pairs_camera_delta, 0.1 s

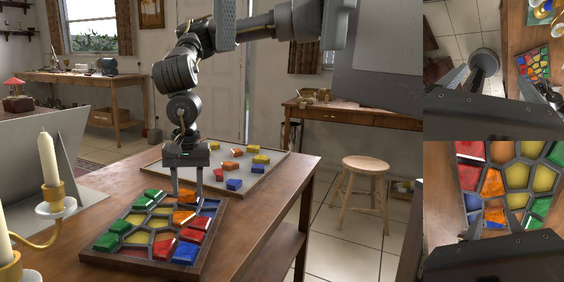R -59 125 738, 1 96 29, -100 1 -2, 47. L 54 -94 268, 0 96 29, -64 -22 73, 110. Base. Camera 406, 0 -96 -29

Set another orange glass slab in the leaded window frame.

R: position x=-2 y=+3 z=-6 rotation rx=+0.0 ry=-2.4 rz=-0.9 grip=-10 | L: position x=+0 y=-1 z=+1 | base forward=+0 left=+0 turn_left=+0.0
